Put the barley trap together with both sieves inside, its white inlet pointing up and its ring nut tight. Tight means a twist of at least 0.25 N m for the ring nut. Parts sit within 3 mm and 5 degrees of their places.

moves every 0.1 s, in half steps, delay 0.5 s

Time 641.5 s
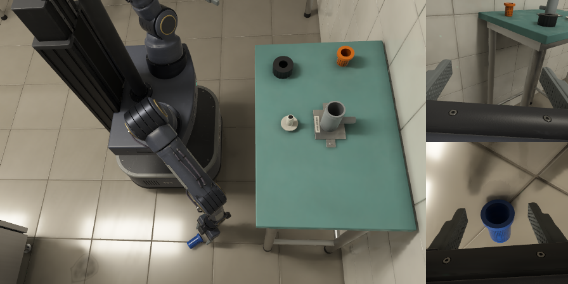C566 R442925312463590477554501416076e467793323 L492724482579507439438504421110e404665483

hold
R500498502500500500497
hold
R500498500500500498478
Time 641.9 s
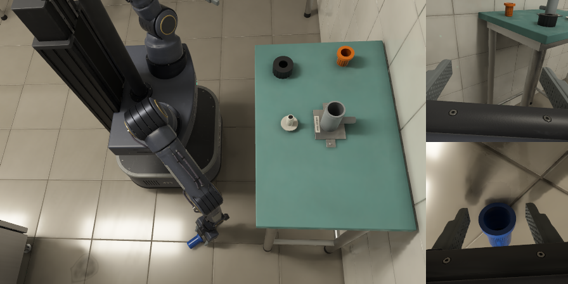C566 R440928311463590477554501416070e463797324 L492724482579507439438504421110e404665483

hold
R500500500500500500500
hold
hold
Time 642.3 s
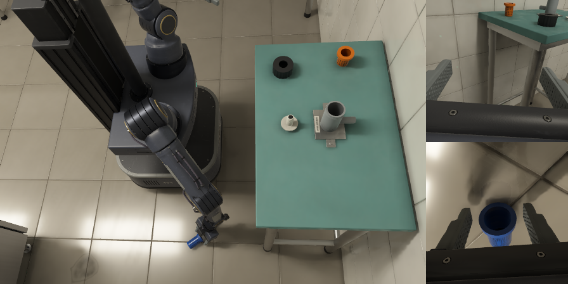C566 R440928311463590477554501416064e463797324 L492724482579507439438504421110e404665483

hold
hold
hold
R500498500 L500496500
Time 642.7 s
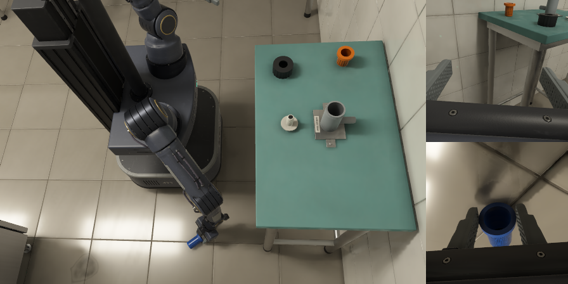C566 R441928311464590477554500416046e463797324 L492725482579507439438504421110e404665483

R500492500e502492502 L500492500e500492500
R500482500e502484502 L498484502e502482502
R500474500e500476502 L498476502e504474502
R500468500e498470500 L498468502e502468502
R500462500e498462500 L500462500e502460502
R500454498e500456500 L500456500e500456500
R500448500e506448498 L498448500e496456494
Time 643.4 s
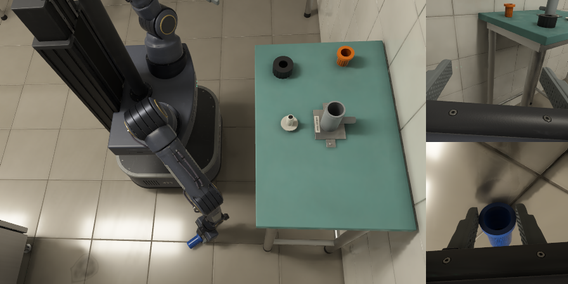C566 R441927311464590477554500416046e463796324 L492723482579507438438504421110e404665482

R500444500e508446498 L498446502e490458490
R500446500e506448498 L498448502e492458494
R500454500e500456498 L500456502e500458500
R500458500e498458500 L500456502e500458500
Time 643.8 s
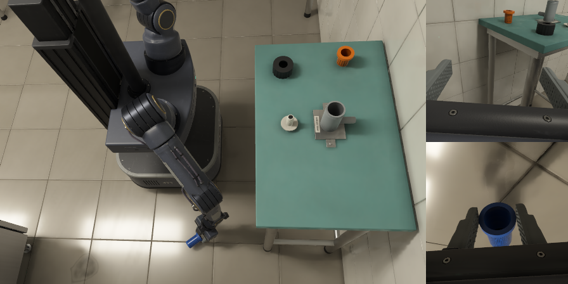C566 R441920311464590477554500416046e463790324 L492716482579507438438504421110e404658483

R500458500e500460500 L498456500e500458500
R498456500e500456500 L498456500e500456500
R500458500e498458500 L498458502e502456502
R500456500e500456500 L500456502e500456502
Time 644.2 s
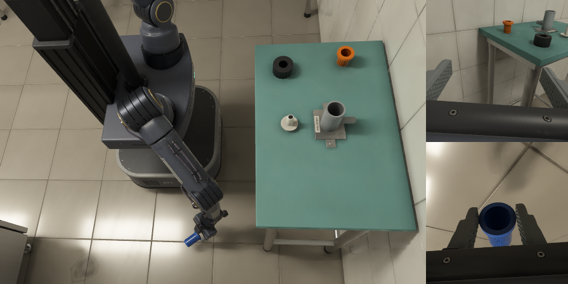C566 R441909311464590477554500416046e465779324 L492706482579507439438504421110e403649481

R500456500e500456500 L498456500e502456502
R500452500e502454500 L498454500e500456500
R500454500e500456500 L498456502e502454502
R500456500e498458500 L500458502e502454502
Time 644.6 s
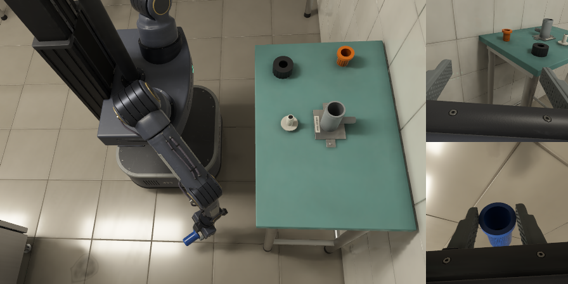C566 R440900311464590477554500416046e465770324 L492697482579507439438504421110e403641481

R498456500e500456500 L500456502e500456500
R498456500e502456500 L498456500e498458498
R500456500e500456500 L498456500e500458500
R502456502e498458500 L498458500e502456502
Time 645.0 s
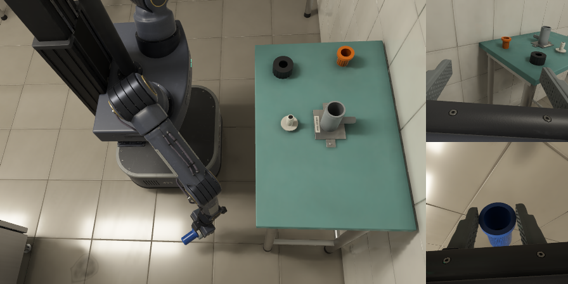C566 R441891311464590477554500416046e465761324 L492688482579507438438504421110e403632481

R500454500e500456500 L500454502e500456500
R500456500e500458500 L498456502e500456500
R500458500e498458500 L498458502e502456502
R500456502e500456500 L498456502e502456502
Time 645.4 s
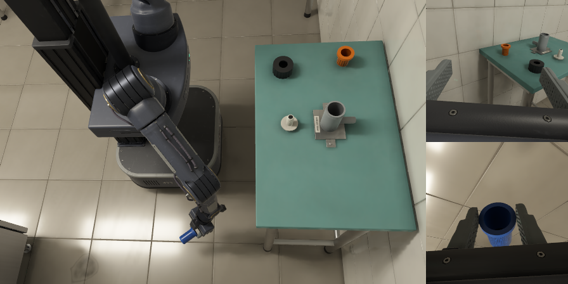C566 R440882311464590477554500416046e465752324 L492679482579507439438504421110e403623481

R498458500e500458500 L500458502e502456502
R500456500e500456500 L498456500e500456500
R500456500e498456500 L498456500e500456500
R500452500e502454500 L498454500e498456498
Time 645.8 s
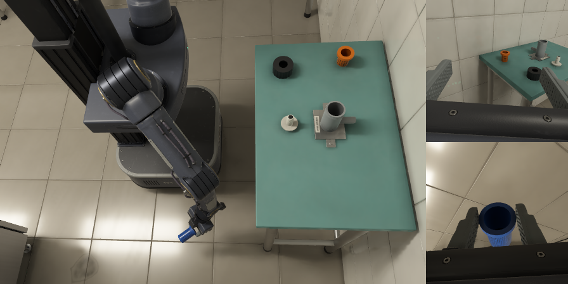C566 R441873311464590477554500416046e465744324 L492670482579507439438504421110e403614481

R498452500e500454500 L500454502e500456500
R500454500e500456500 L500456502e500456500
R500458500e500458500 L498458502e500458500
R500458500e500458500 L498458502e500458500
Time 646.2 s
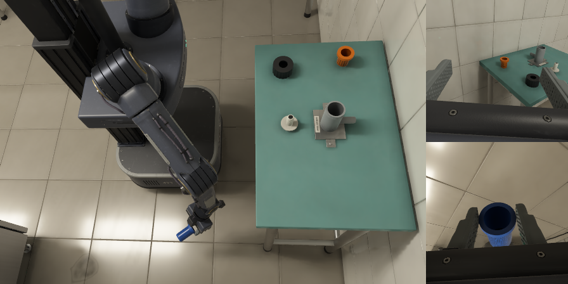C566 R441865311464590477554500416046e465735324 L492661482579507439438504421110e403605481

R498458500e500460500 L498458502e500458500
R498458502e500458500 L498458502e500458500
R500458500e500460500 L498458500e500458502
R500462500e496462502 L498462500e504456506
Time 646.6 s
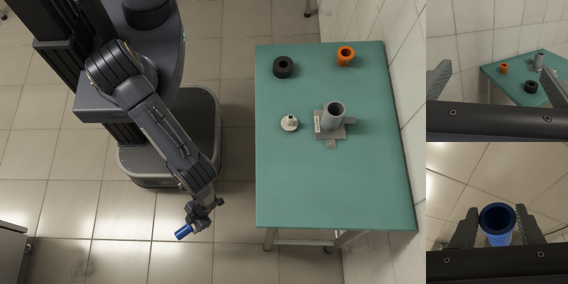C566 R441855311464590477554500416046e465725324 L492652482579507439438504421110e403596481

R500468500e490468504 L498468500e512454510
R498476502e492478504 L500478502e510464508
R500482500e498484502 L500484502e504480504
Re502494500 L498492502e498494500
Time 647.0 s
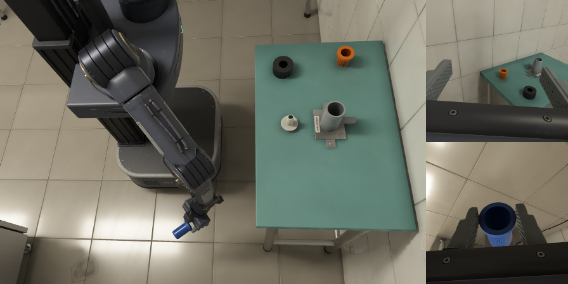C566 R441847311464590477554500416046e465717324 L492643482579507439438504421110e403587481

hold
hold
hold
R502482502500500498500
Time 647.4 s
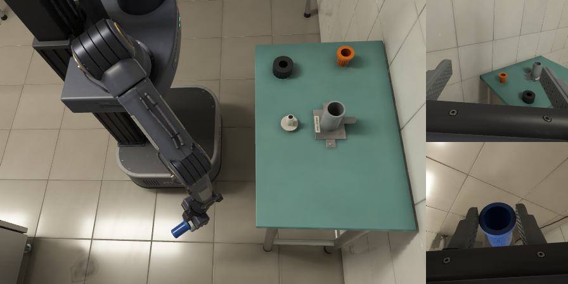C566 R441841311464590477554500416046e463710324 L492638482579507439438504421110e404578483

R504462502502500494500
R508432502504500490500
R508408504504500488500e549406473
R508388506506502486500e515386442
R508382508508502484500e470378415
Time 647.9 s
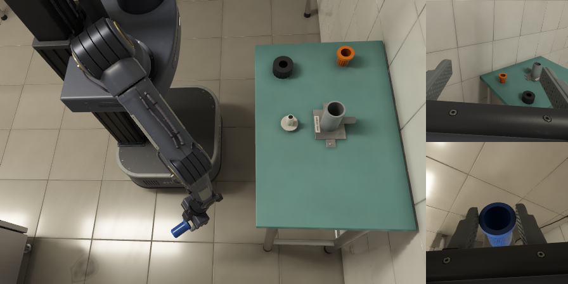C566 R441841311464590477554500416046e463710324 L492637482579507439438504421110e404577483

R510382508508502482500e446378415
R512382508506502480500e438382429
R512384506506502482500e435384444
R514380504506502482500e435380456 Le502498502
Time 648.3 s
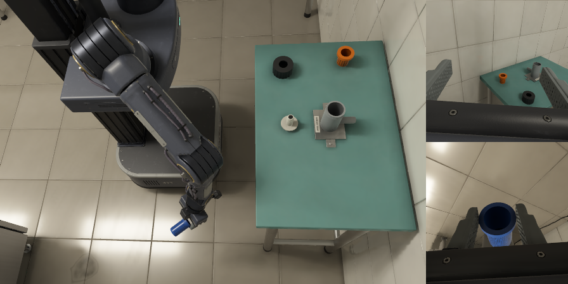C566 R442829311469593479555499416046e472697321 L492637482579507439438504421110e404577483

R512382504506500482500
R512380504506500482500
R512382504508500482500
R512380504508502482500
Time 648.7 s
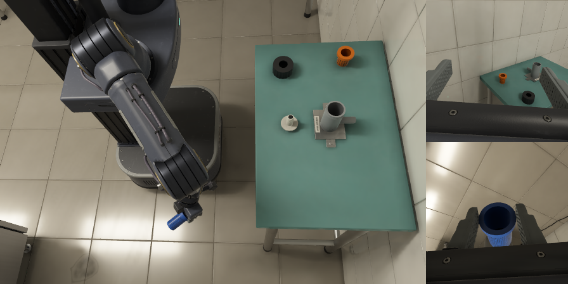C566 R444805313480597484554497416046e464672305 L492637482579507439438504421110e404578483

R512382504508502482500
R512382504508502482500
R512380504508500480500
R512384504508500480500
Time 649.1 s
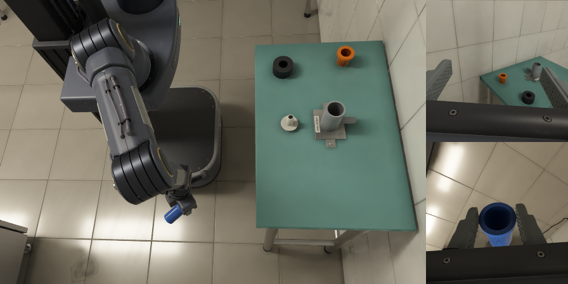C566 R447781315493599489553494415046e451648299 L492637482579507439438504421110e404577483

R512380502510500480500
R512378500510502480500
R512380500512502480500
R514380500512500480500
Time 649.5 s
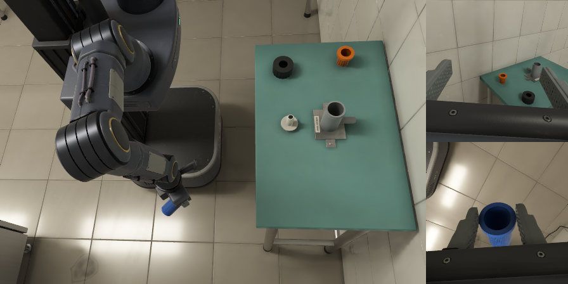C566 R449756316505600495551493414046e439621304 L492637482579507439438504421110e404577483

R516380500513500478500
R522380501515500476500
R536384507517500476500
R556392513517502474500
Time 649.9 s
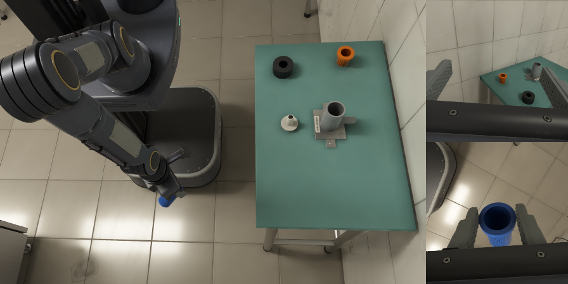C566 R452732317519598502550492414046e427597319 L492637482579507439438504421110e404577483

R577406524517502474500
R593424530515500474500
R607442536515500476500
R611458539515502476500
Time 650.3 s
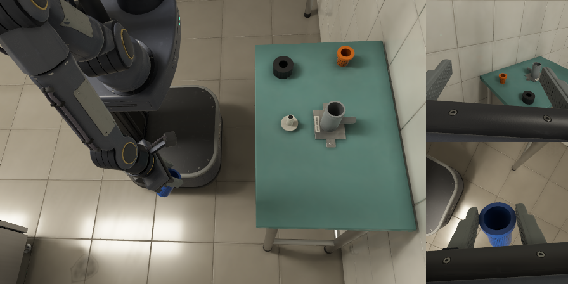C566 R455708317533594511549493413046e421582342 L492637482579507439438504421110e404577483

R615472543513502478500
R615482543510502480500 L500500500
R615490543510502482500
R613496543510502484500
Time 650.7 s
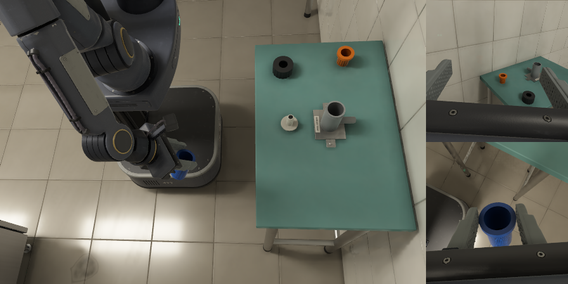C566 R469689322548585521547495412046e419578354 L492637482579507439438504421110e404577483

R615500543510502484500
R615502543508502484500
R615502545508502484500e548544431
R613502543508502484500e552550431
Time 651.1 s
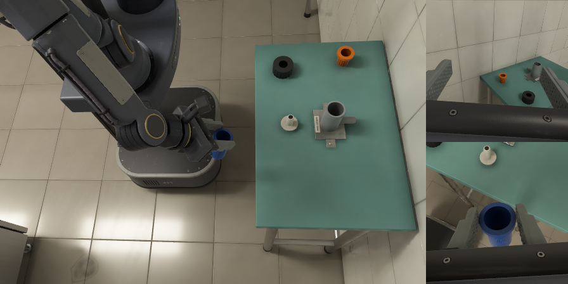C566 R492682331559576528546496411046e419579350 L492637482579507439438504421110e404577483

R615500543508502484500e560556433
R613500543508502484500e565560439
R609500543508502486500e567566444
R601502538508502486500e563568449
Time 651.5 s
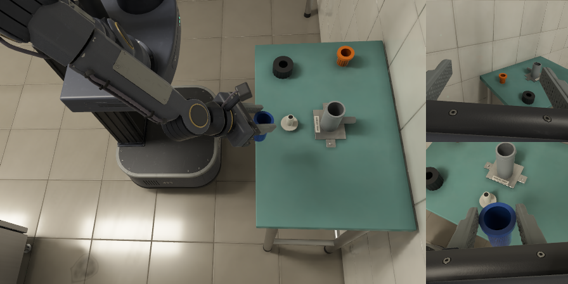C566 R515682340567567533545498411046e427584338 L492637482579507439438504421110e404577483

R577500528506502490500e549558463
R550500517504502494500e531542477
R524498507500500496500e514522488
Re506510494
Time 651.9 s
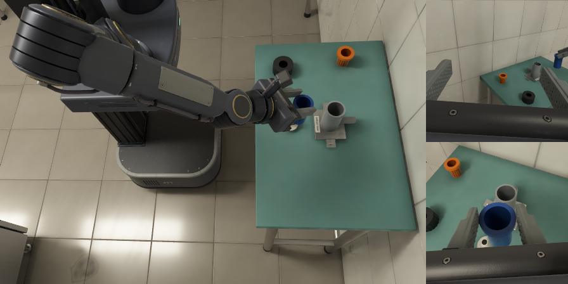C566 R538683349573558536545499410046e438595325 L492637482579507439438504421110e404577483

hold
hold
R498500500
hold
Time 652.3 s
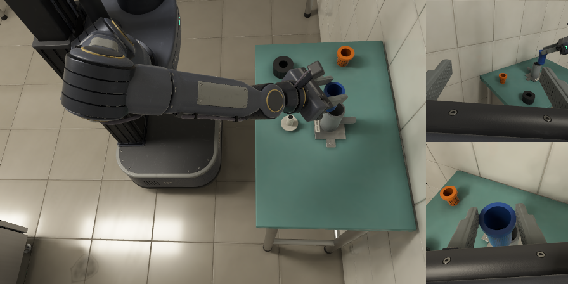C566 R554683356577551538544501410046e448606317 L493637482579507439438503421110e404577483

hold
R496500502
hold
hold
hold
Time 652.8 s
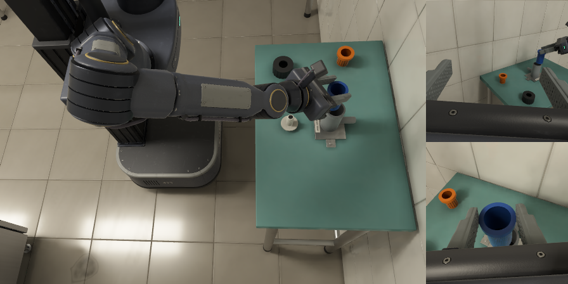C566 R555683356578550538544500410046e449607317 L492637482579507439438504421110e404577483

R508502496
R516510492
R514520494
R506528496
R500540498
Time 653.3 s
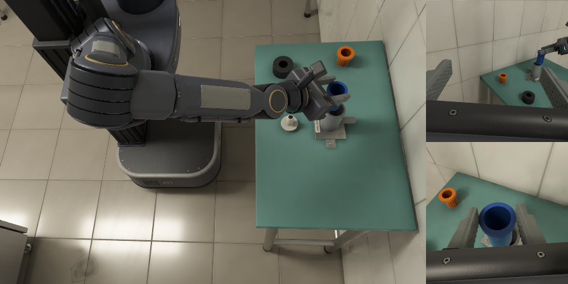C566 R555683356578550538544500410046e449608316 L492637482579507439438504421110e404577483

R498550500
R498558500
R498556500
R498542502
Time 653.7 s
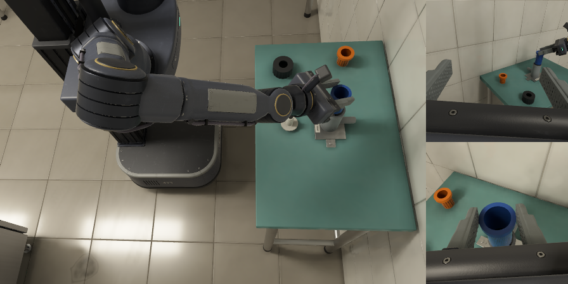C566 R558687355577550538544500410046e452609316 L493637482579507439438504421110e404577483

R498526502
hold
hold
hold
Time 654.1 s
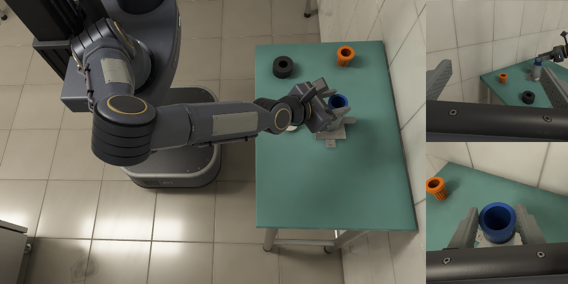C566 R558697355577550538544500410046e452623308 L492637482579507439438504421110e404577483

R498500500500500500515
hold
hold
hold
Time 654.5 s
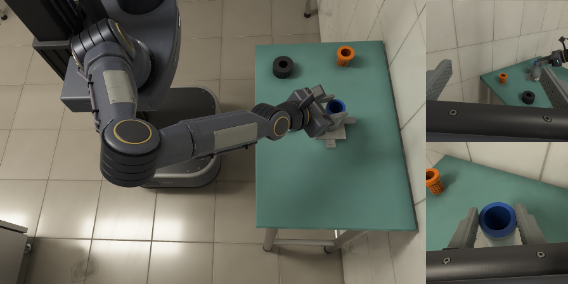C566 R558702355578550538544500410046e452634303 L492637482579507439438504421110e404577483

hold
hold
hold
hold
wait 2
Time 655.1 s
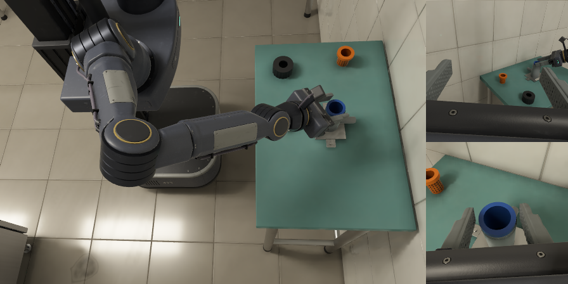C566 R558703355578550538544500410061e452634303 L492637482579507439438504421110e404577483

R498496504
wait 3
R490492496500500500504
R480484496500500500513
R474472509500494500500
R477464529500486500500e519400554
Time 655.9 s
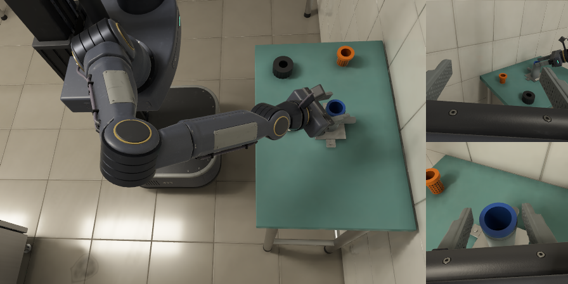C566 R558702355578550538544500410061e452634303 L492637482579507439438504421110e404577483

R499470560498476502500e552404575
R524486587496472502500e574442576
R536508601496468504500e586480568
R538516601498468504500e587498564
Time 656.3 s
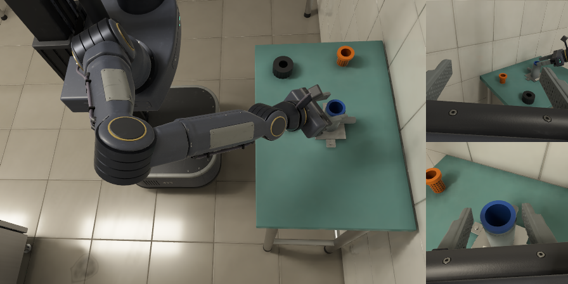C566 R556701354577550538544500410061e450631303 L492637482579507439438504421110e404577483

R536524597498470504500e583510560
R536526597498470502500
R532524591496472502500
R530522583498474502500
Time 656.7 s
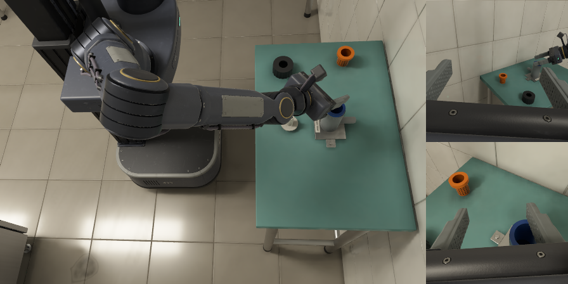C566 R557696368569552550559499419074e458616315 L492637482579507439438503421110e404578483

R523514561498482502500
R513510538498488500500
R504502518
R498500504500498500500
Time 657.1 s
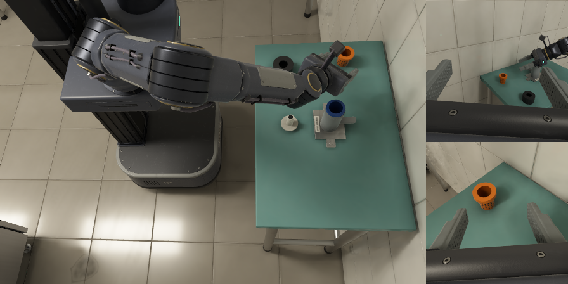C566 R565702387556554563575500434074e475617328 L493637482579507439438504421110e404577483

hold
hold
R500498500
hold
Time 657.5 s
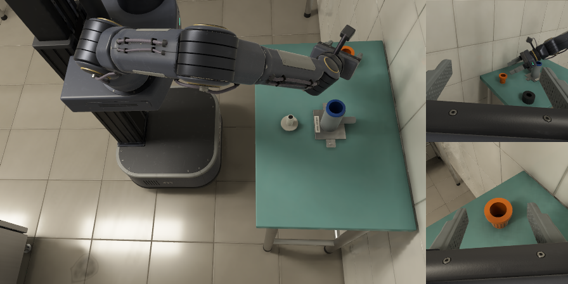C566 R569705399547556569583500444074e485621338 L492637482579507439438503421110e404577483

R502504504500500500497
R506512510
R512526518
R517538526500500500496
R517540528
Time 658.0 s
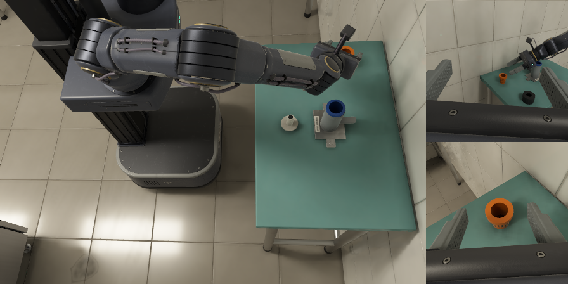C566 R569705399546556569583500444074e486621338 L492637482579507439438504421110e404577483

R515532524500500500496
R510518514
R502506506500502498496
hold
